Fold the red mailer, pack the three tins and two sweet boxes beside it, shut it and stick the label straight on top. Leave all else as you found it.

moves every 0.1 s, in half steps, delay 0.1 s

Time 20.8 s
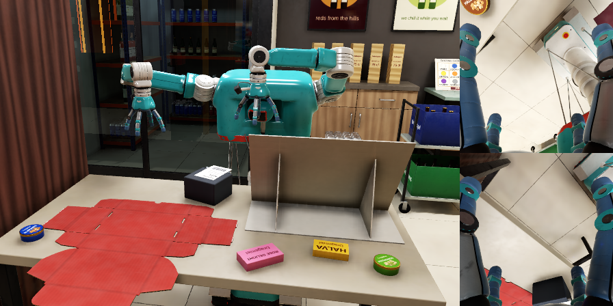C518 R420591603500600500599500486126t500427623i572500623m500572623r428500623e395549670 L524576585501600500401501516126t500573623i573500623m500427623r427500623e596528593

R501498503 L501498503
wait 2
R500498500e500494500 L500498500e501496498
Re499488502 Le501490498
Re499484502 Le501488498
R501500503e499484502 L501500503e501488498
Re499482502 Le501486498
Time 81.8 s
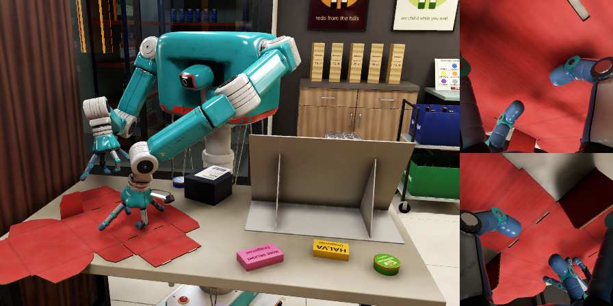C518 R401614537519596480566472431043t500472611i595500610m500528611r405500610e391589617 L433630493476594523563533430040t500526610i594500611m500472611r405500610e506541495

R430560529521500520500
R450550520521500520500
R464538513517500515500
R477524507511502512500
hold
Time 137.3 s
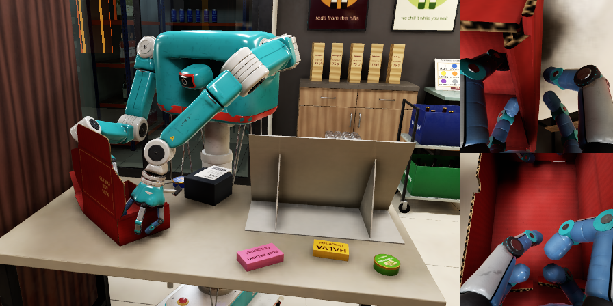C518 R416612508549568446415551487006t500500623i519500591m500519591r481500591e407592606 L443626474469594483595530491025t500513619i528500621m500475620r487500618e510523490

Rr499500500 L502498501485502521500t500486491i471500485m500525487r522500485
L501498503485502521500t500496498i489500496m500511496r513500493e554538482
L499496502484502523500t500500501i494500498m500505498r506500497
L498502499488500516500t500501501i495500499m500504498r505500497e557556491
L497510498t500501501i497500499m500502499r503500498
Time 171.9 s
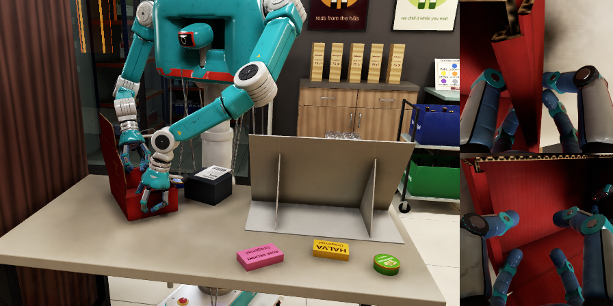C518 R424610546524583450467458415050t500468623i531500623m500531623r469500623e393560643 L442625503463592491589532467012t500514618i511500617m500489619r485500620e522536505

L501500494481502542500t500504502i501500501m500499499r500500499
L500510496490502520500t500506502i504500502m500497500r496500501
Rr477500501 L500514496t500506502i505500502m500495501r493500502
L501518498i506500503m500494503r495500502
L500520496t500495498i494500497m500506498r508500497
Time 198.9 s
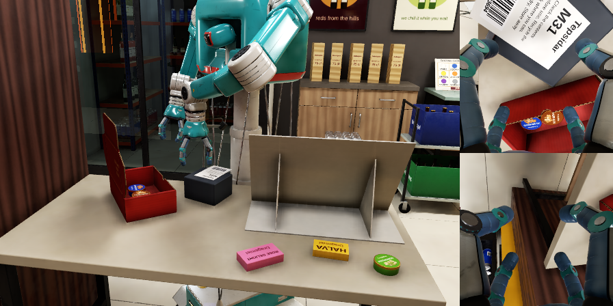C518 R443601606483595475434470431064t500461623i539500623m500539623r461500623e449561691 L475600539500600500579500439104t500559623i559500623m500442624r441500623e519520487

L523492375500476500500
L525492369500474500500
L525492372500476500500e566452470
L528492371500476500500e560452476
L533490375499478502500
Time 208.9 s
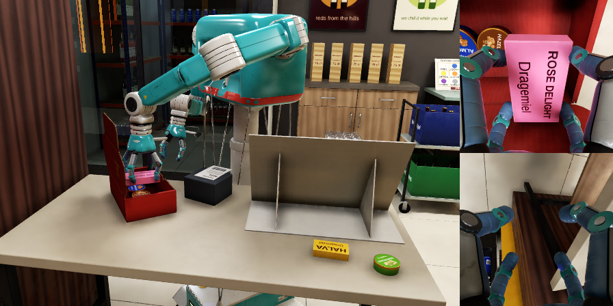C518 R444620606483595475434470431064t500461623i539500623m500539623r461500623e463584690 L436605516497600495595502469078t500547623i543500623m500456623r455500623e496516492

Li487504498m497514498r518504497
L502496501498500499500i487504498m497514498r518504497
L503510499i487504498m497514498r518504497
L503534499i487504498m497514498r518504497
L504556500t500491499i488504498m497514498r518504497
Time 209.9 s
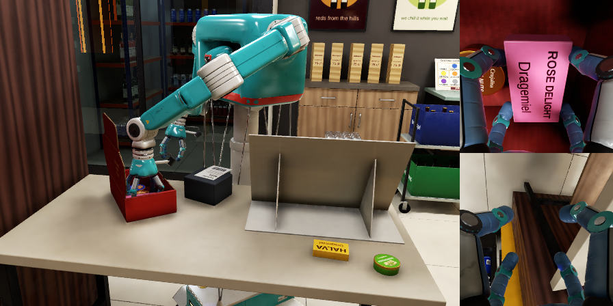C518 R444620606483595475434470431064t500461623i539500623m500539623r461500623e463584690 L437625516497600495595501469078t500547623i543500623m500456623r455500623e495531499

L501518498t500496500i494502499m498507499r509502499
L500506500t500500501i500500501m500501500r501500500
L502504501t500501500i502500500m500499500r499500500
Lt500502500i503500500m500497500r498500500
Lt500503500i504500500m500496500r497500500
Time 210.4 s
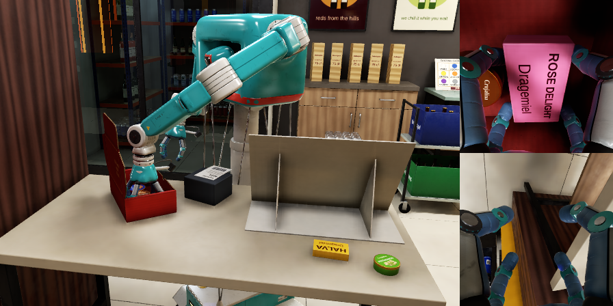C518 R444620606483595475434470431064t500461623i539500623m500539623r461500623e463583690 L437628516497600495595501469081t500549624i545500623m500454623r453500623e494532500

Lt500504500i507500500m500494500r495500500
Lt500504500r495500500
L500490500t500501500i504500500m500497500r497500500
L500466500t500499500i501500500m500499500r499500500
L502440501
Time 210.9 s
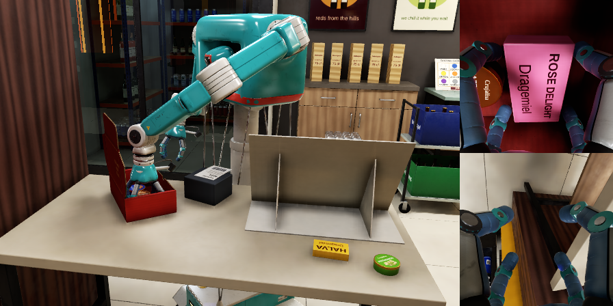C518 R444620606483595475434470431064t500461623i539500623m500539623r461500623e463584690 L437625516497600494595501469091t500553624i552500623m500448623r448500623e494530499

L502414501
L508402495500502500500t500501500i501500500m500499500r499500500
L530420474501506498500e531438458
L558450449502510497500
L579474426504514498500
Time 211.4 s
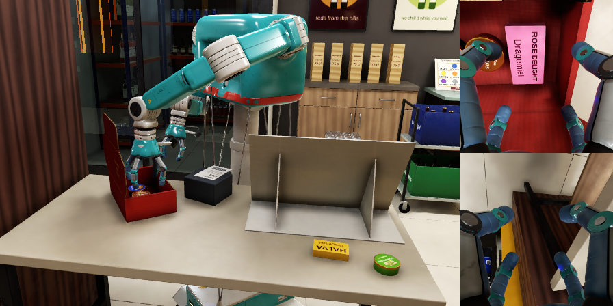C518 R444620606483595475434470431064t500461623i539500623m500539623r461500623e463584690 L443605510497600495594501465092t500553624i552500623m500448623r448500623e502515488

L591492415504518498500
L595498411503520499500e592474454
L596498409501518498500
L595496411502518497500
L596498409502518497500
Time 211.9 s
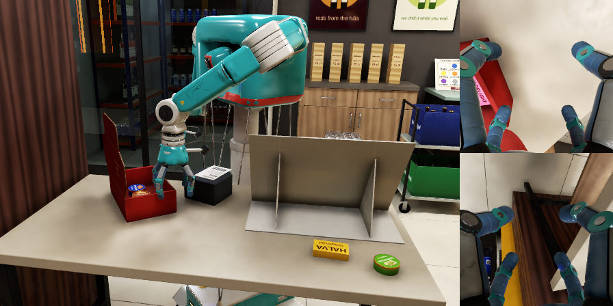C518 R444620606483595475434470431064t500461623i539500623m500539623r461500623e463584690 L469604486498600498586500449092t500553624i552500623m500448623r448500623e528509476

L594498413504518498500
L595498415502520497500
L602502427501522498500e576480495
L612506440500522500500e577480501
L618506451500524500500e577482505
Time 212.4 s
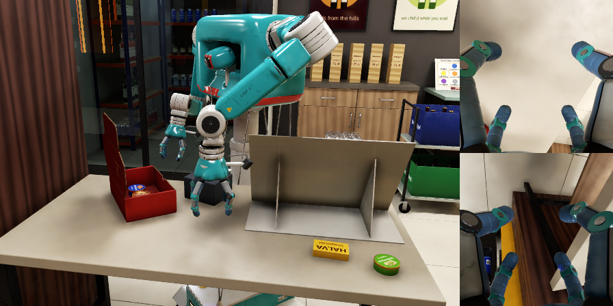C518 R444620606483595475434470431064t500461623i539500623m500539623r461500623e463583690 L497605465500600500575500434092t500553624i552500623m500448623r448500623e551504474

L623508457500526500500e576482510
L621508460498526499500
L624510464498524499500
L622512477502520501500
L626512491503516499500
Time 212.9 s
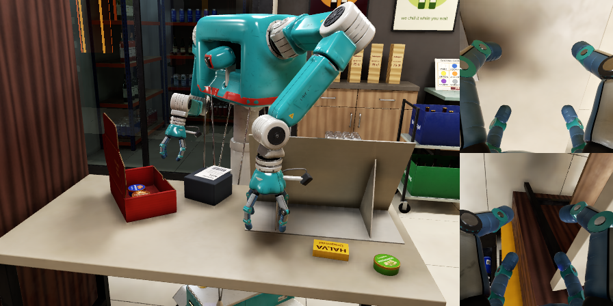C518 R444620606483595475434470431064t500461623i539500623m500539623r461500623e463584690 L530609455500600501559501419092t500553624i552500623m500448623r448500623e570499478

L626514503503512499500
L619514510506508499500
L604512511504506498500
L584510510503506499500
L559508508
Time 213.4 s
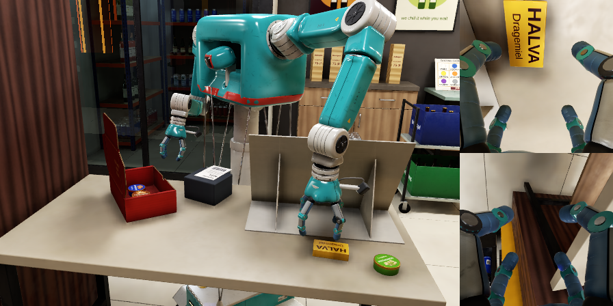C518 R444620606483595475434470431064t500461623i539500623m500539623r461500623e463584690 L560613457501600504552503415092t500553624i552500623m500448623r448500623e581496483

L539504505501502498500
L520500503501502498500
hold
L500498500
hold
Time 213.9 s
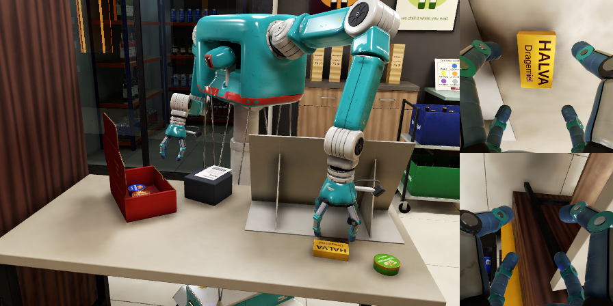C518 R444620606483595475434470431064t500461623i539500623m500539623r461500623e463584690 L565614458501600505551504414092t500553624i552500623m500448623r448500623e582495483

L500502500
L499522502
L498540503
L498550503500498500500e475540484
L499550502
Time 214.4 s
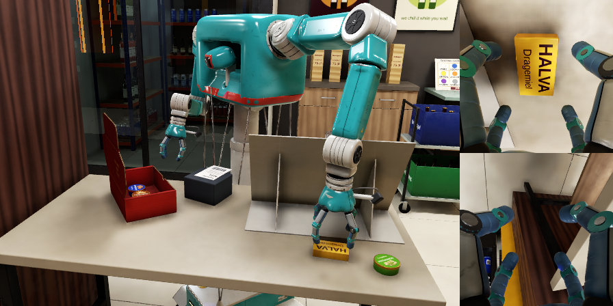C518 R444620606483595475434470431064t500461623i539500623m500539623r461500623e463584690 L565622458501600505551504414092t500553624i552500623m500448623r448500623e579501481

L497540501
L499528502
L500512500
hold
hold
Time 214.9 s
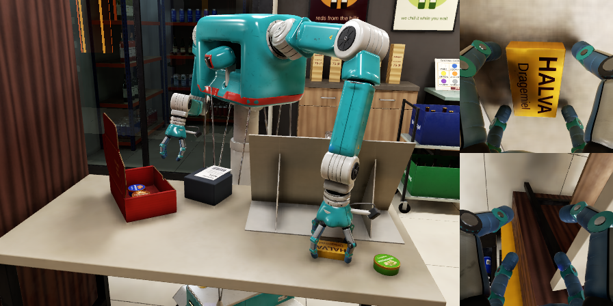C518 R444620606483595475434470431064t500461623i539500623m500539623r461500623e463584690 L565628458501600505552504414092t500553624i552500623m500448623r448500623e577507480

L502498501t500494500i495500500m500505500r505500500
Lt500487500i488500500m500512500r512500500
L500500500i488500500m500512500
Li488500500m500512500r512500500
L500498500t500501499i499500500m500505500r508500500
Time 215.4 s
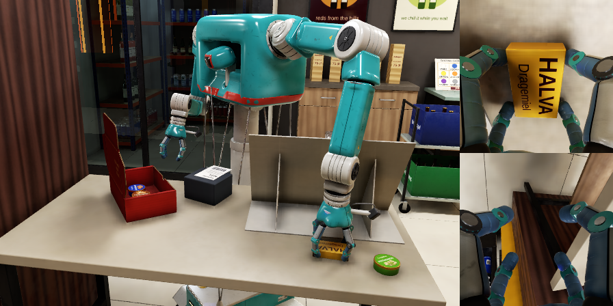C518 R444620606483595475434470431064t500461623i539500623m500539623r461500623e463584690 L565629458501600505552504414072t500543624i543500623m500457623r457500623e576508480

Lt500496499i493500499m500506499r506500499
Lt500490498i486500498m500513498r512500498
Lt500487497i481500496m500517496r517500496
Lt500488498i483500497m500517497
hold
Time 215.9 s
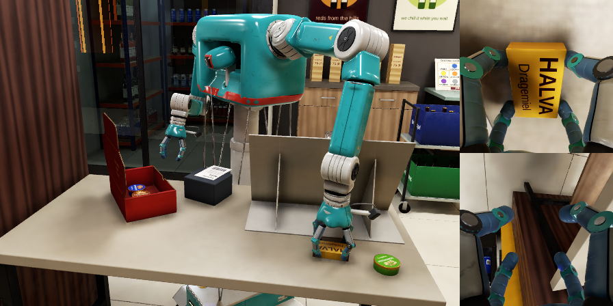C518 R444620606483595475434470431064t500461623i539500623m500539623r461500623e463584690 L565629458501600505552504414069t500541623i541500623m500459623r459500623e576508480

hold
hold
L497474501
L491448499
L467440496499498502500
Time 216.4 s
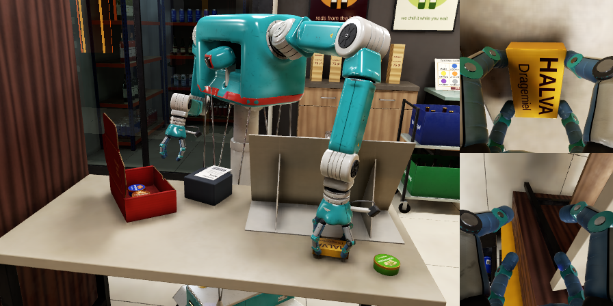C518 R444620606483595475434470431064t500461623i539500623m500539623r461500623e463584690 L564623458501600505552504414069t500541623i541500623m500459623r459500623e578503480

L438446494497496501500
L403456489497494501500
L381466487497494501500
L373470489494492501500e452506482
L373470496494488501500e443504481
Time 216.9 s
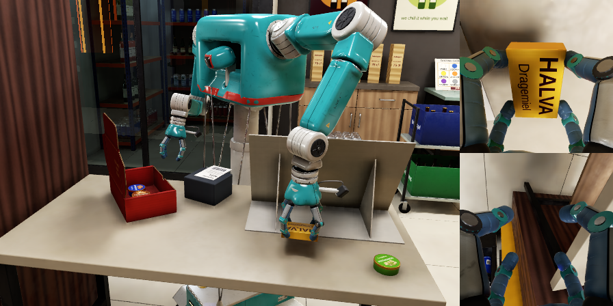C518 R444620606483595475434470431064t500461623i539500623m500539623r461500623e463584690 L537613455500600501556501417069t500541623i541500623m500459623r459500623e571499478

L376474515497482501500
L377478532500478500500
L377480539502476501500
L378478542502474501500
L379480547500474500500
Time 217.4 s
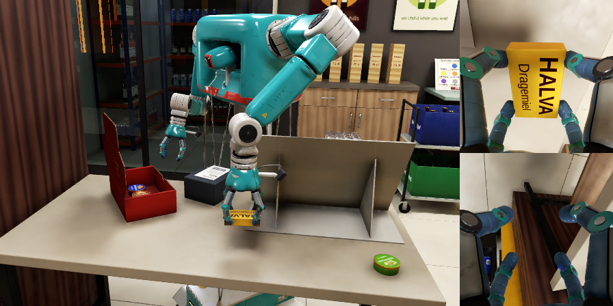C518 R444620606483595475434470431064t500461623i539500623m500539623r461500623e463584690 L506607461500600500570500429069t500541623i541500623m500459623r459500623e558502475

L384482555500476500500e416512495
L391486569501478503500i483501497r516501497e415510501
L400492581502480504500e423510506
L405496589502480504500i483501497m501516497r516501497e420516511
L405494589502480504500i483501497m501516497r516501497e414516517
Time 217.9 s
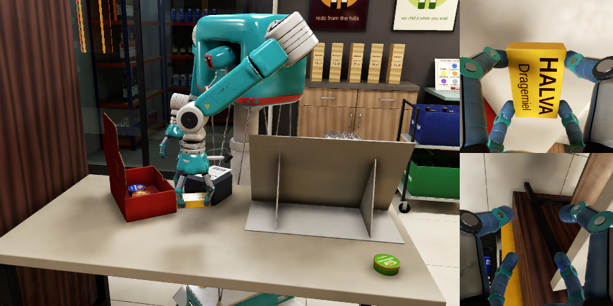C518 R444620606483595475434470431064t500461623i539500623m500539623r461500623e463584690 L473605482498600501585502447069t500541623i541500623m500459623r459500623e531506475

L405494592502482504500i483501497m501516497r516501497
L405494592502482504500i483501497m501516497r516501497
L406494590502482504500i483501497m501516497r516501497
L415498584503482502500i483502497m501516497r516502497
L424498573502484504500i483502497m501516497r516502497e426516543
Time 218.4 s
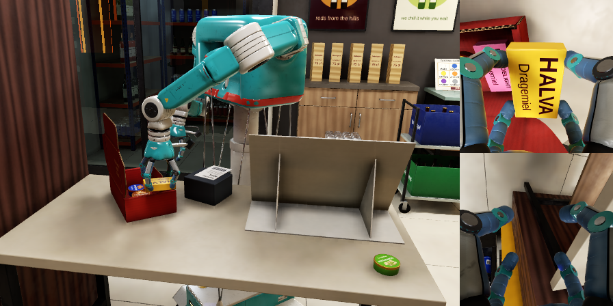C518 R444620606483595475434470431064t500461623i539500623m500539623r461500623e463585690 L447604506495600503592505462069t500541623i541500623m500459623r459500623e508512484

L440500559501488503500i483502497m501516497r516502497
L459502540501492503500i483502497m501516497r516502497
L477506526i483502497m501516497r516502497
L491500511500498500500i483502497m501516497r516502497
L498498503i483502497m501516497r516502497
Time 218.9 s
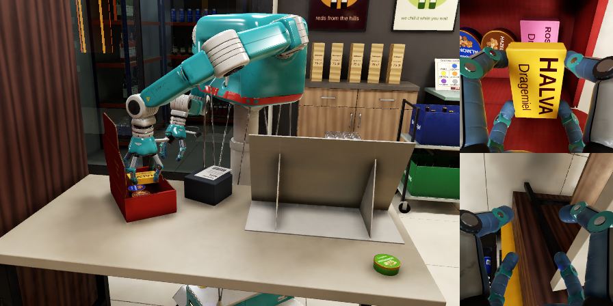C518 R444620606483595475434470431064t500461623i539500623m500539623r461500623e463583690 L437605516494600503595506469069t500541623i541500623m500459623r459500623e498514490

Li483502497m501516497r516502497
L502496501i483502497m501516497r516502497
L502500501i483502497m501516497r516502497
L503524499i483502497m501516497r516502497
L504552500i483502497m501516497r516502497
L504562500i483502497m501516497r516502497
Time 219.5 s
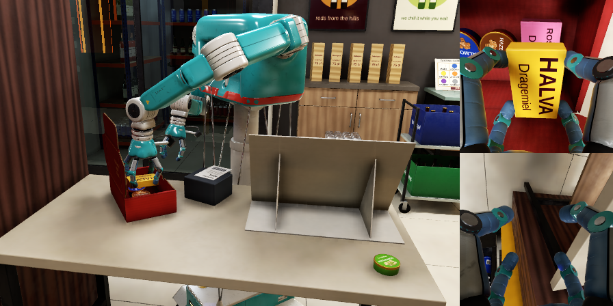C518 R444620606483595475434470431064t500461623i539500623m500539623r461500623e463583690 L437612516494600503595506469069t500541623i541500623m500459623r459500623e497519492

L502556501i483502497m501516497r516502497
L502542501i483502497m501516497r516502497
L502528501t500492499i487502498m501512498r512502498
L500514500t500497500i496501500m500504500r504501500
Lt500501500i501500500m500499500r499500500
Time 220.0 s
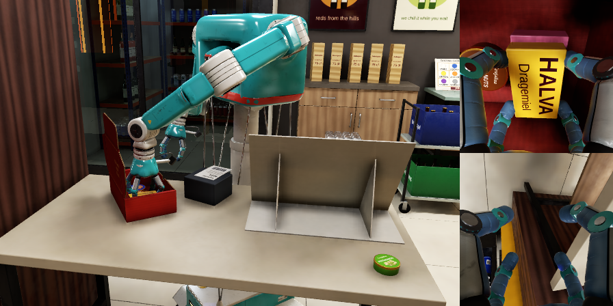C518 R444620606483595475434470431064t500461623i539500623m500539623r461500623e463583690 L437622516494600503595506469070t500541623i541500623m500458623r459500623e496526495

L502500501t500502500i502500500m500498500r498500500
Lt500503500i503500500m500497500r497500500
Lt500504500i504500500m500496500r496500500
Lt500504500
L500492500
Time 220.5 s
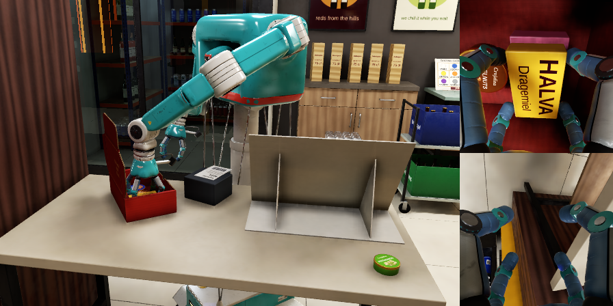C518 R444620606483595475434470431064t500461623i539500623m500539623r461500623e463583690 L437623516494600503595506469078t500546623i546500623m500454623r455500623e496527495

L500468500t500501500e498474492
L503442499t500499500i499500500m500501500r501500500
L510422492t500495500i493500500m500507500r507500500
L522418480t500498500i498500500m500502500r501500500
L553446453499500497500t500495500i493500500m500507500r507500500
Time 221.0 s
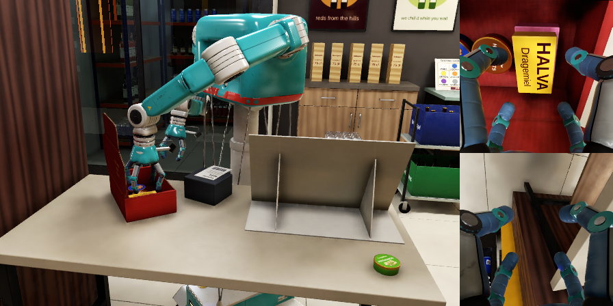C518 R444620606483595475434470431064t500461623i539500623m500539623r461500623e463583690 L439607514494600503595507469074t500544623i543500623m500457623r457500623e500516489

L582476424t500501500i502500500m500498500r498500500e571466450
L599494409499500497500e584472451
L600496407499500497500
L600498407498500496500
L599498406498500496500
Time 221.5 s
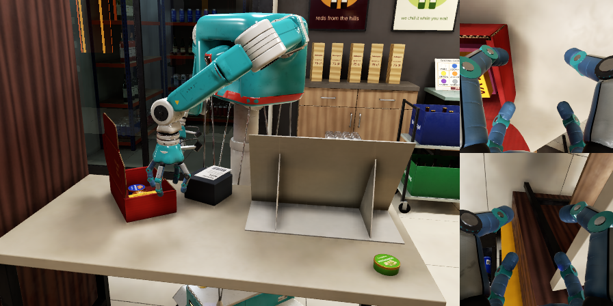C518 R444620606483595475434470431064t500461623i539500623m500539623r461500623e463583690 L464605490497600501595503469076t500545623i545500623m500455623r455500623e524508477

L600498404498500496500
L601498410498500496500e579478486
L605500415e578482492
L609502419499498497500e579484497
L614506430499496497500e574486502
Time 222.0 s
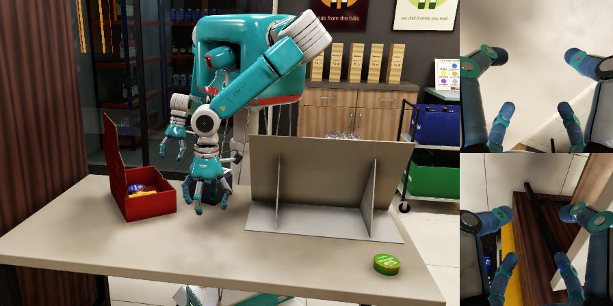C518 R444620606483595475434470431064t500461623i539500623m500539623r461500623e463584690 L493605466500600500595501469077t500545623i545500623m500455623r455500623e547503474

L622510439500494500500e578486506
L625510443500494500500
L626510444498496499500
L628508457500494500500
L628508471500494500500
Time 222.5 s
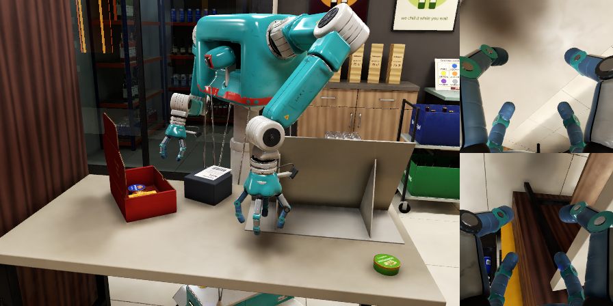C518 R444620606483595475434470431064t500461623i539500623m500539623r461500623e463584690 L527609451500600500597500474077t500545623i545500623m500455623r455500623e567500477

L635508480498494499500
L635508483500494500500
L637508484500494500500
L637508484500494500500
L633508486500494500500
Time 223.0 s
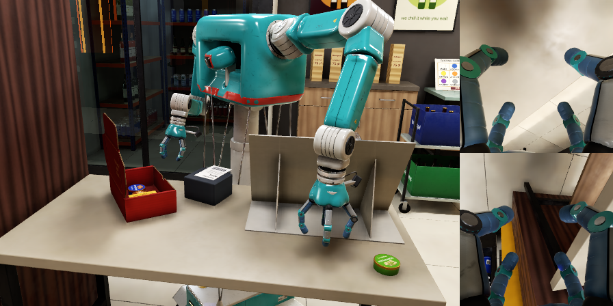C518 R444620606483595475434470431064t500461623i539500623m500539623r461500623e463584690 L564612446500600501598500480077t500545623i545500623m500455623r455500623e580497482

L630508484498494499500
L612506487498494499500
L592504489
L566502492500498500500
L545502495
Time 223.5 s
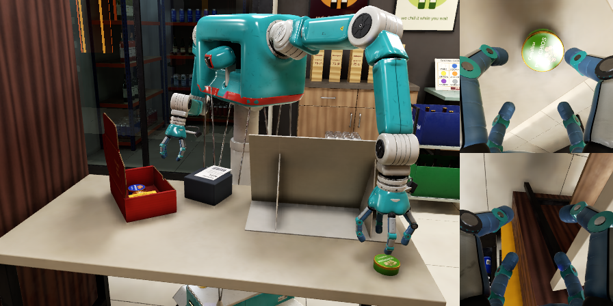C518 R444620606483595475434470431064t500461623i539500623m500539623r461500623e463584690 L593614443500600500599500485077t500545623i545500623m500455623r455500623e586501484

L523500498
hold
hold
L499498502
L499502502
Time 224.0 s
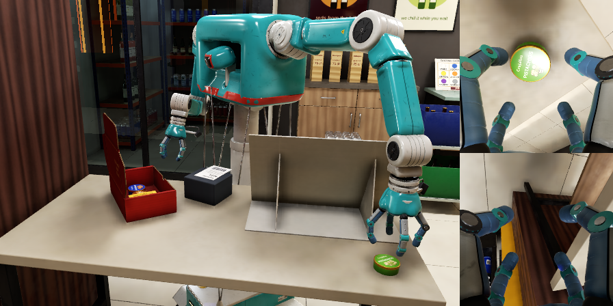C518 R444620606483595475434470431064t500461623i539500623m500539623r461500623e463584690 L595614442500600500599500485077t500545623i545500623m500455623r455500623e586502485

L496520502
L492540505e503538499
Re498504499 L491550504e506548501
L494552506e503552502
L496542502e502546504
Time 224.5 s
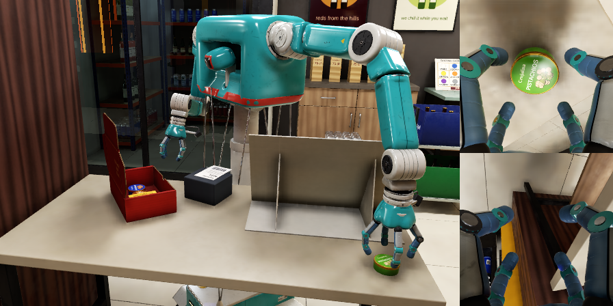C518 R444620606483595475434470431064t500461623i539500623m500539623r461500623e463584690 L594625443500600500599500485077t500545623i545500623m500455623r455500623e587511485

L499532502e502538504
L502516501e502520504
hold
hold
Lt500496500i496500500m500504500r504500500
Lt500488500i488500500m500512500r512500500
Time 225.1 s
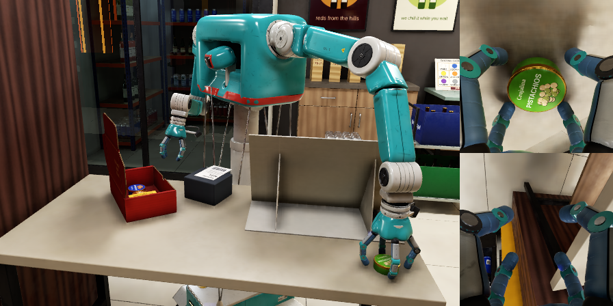C518 R444620606483595475434470431064t500461623i539500623m500539623r461500623e463584690 L594629444500600500599500485077t500545623i545500623m500455623r455500623e587516485

L500498500t500488500i488500500m500512500r512500500
Lt500488500i488500500m500512500r512500500
Lt500492500i491500500m500509500r509500500
Lt500496499i494500498m500506498r506500498
L500500500t500492497i489500496m500512496r512500496
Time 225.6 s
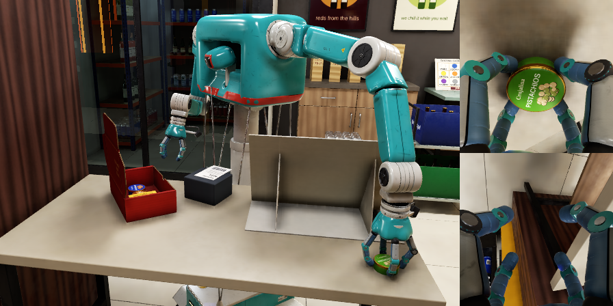C518 R444620606483595475434470431064t500461623i539500623m500539623r461500623e463584690 L594629444500600500599500485053t500532624i533500624m500466624r467500624e587516485

Lt500489496i483500494m500518494r518500494
Li484500495m500517494r517500494
hold
Lm500516495e507504504
Lr516500495
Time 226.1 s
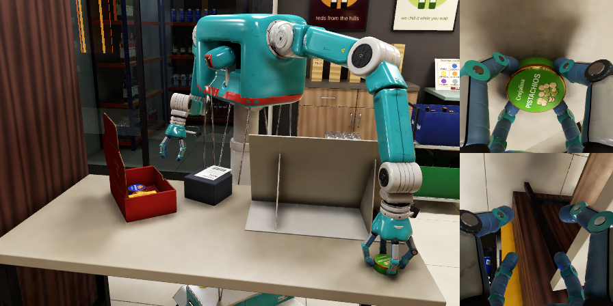C518 R444620606483595475434470431064t500461623i539500623m500539623r461500623e463584690 L593629443500600500599500485051t500532623i532500623m500467623r468500623e588517486

hold
hold
L499474502
L492448502
L469440504
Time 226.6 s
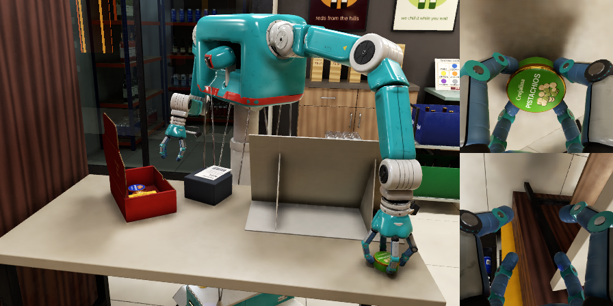C518 R444620606483595475434470431064t500461623i539500623m500539623r461500623e463584690 L593624444500600500599500485051t500532623i532500623m500467623r468500623e588511486

L439446507500502500500
L407460510502506501500
L383474514502506501500
L372480517500506500500
L369480518500506500500
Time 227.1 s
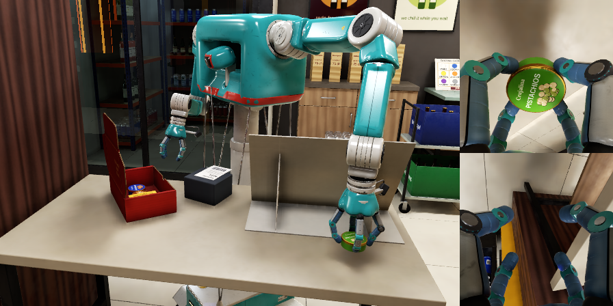C518 R444620606483595475434470431064t500461623i539500623m500539623r461500623e463584690 L566615447500600500598500481051t500532623i532500623m500467623r468500623e584501483

L372482517502506501500
L372482517502508501500
L373480518500506500500
L373480522500506500500
L374482532500506500500
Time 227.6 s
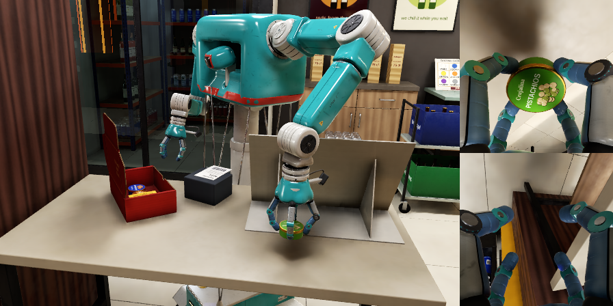C518 R444620606483595475434470431064t500461623i539500623m500539623r461500623e463584690 L531610451500600500597500474051t500532623i532500623m500467623r468500623e575505479

L378484542500504500500
L379484547500504500500
L382484549502504501500
L382484554502504501500
L384488558500504500500
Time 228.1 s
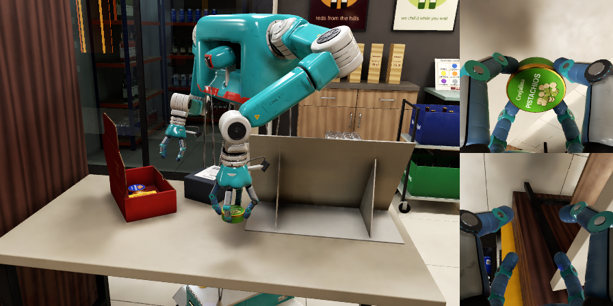C518 R444620606483595475434470431064t500461623i539500623m500539623r461500623e463584690 L501606462500600500596500471051t500532623i532500623m500467623r468500623e562512476

L391490569501504503500
L400492581502502504500
L406494587502500504500
L404496591502500504500
L406496590502500504500e414526517
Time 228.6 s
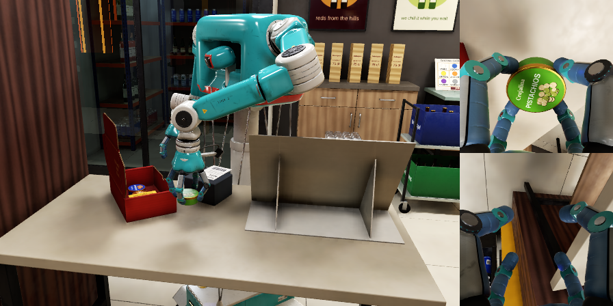C518 R444620606483595475434470431064t500461623i539500623m500539623r461500623e463584690 L469605486497600502595503469051t500532623i532500623m500467623r468500623e537523476

L408496591502500504500e413522523
L409496589502500504500e410524531
L408496591504500505500e407522539
L414500597e412524547
L422504602
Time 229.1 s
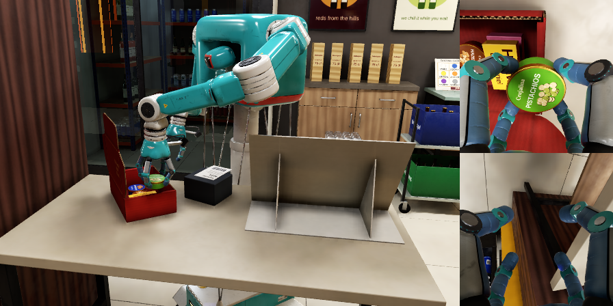C518 R444620606483595475434470431064t500461623i539500623m500539623r461500623e463584690 L443605511494600504595507469051t500532623i532500623m500467623r468500623e512529486

L431508608
L440512604
L449510593501500503500
L460508576
L473506554
